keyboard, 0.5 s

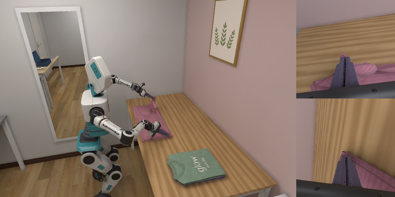R 142 1020 1388, 80 57 19, -55 82 -13, 4. L 32 884 1873, 77 60 19, 23 1 -97, 4. Base. Camera 1050, -1 43 90, 100 3 0

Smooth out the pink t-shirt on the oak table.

R> x2 L> a40 f30 s9 i1 l4 x2
